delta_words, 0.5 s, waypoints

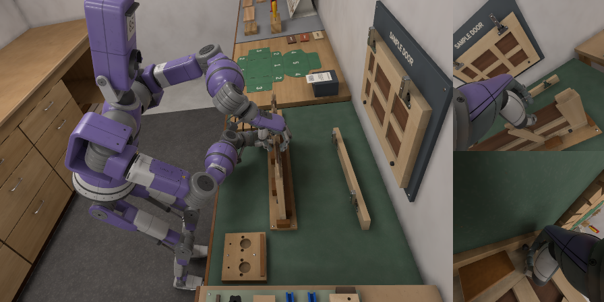R 50 864 972, 99 11 -7, 0 55 83, 0, tips 17 41 105, 19 50 107, 6 45 63, -10 43 56. L 32 643 694, 5 100 0, -100 5 2, 22, tips 15 -28 124, 24 -65 125, 7 -65 125, -10 -40 66. Base. Camera 908, -13 67 73, 98 19 0

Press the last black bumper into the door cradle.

R right 4 near 1 tipaway 0t503518489i504484488m500499501r500499501 L right 2 down 1 tipaway 0 close 1t500501500i500501500m500500500r500500500 B500500500
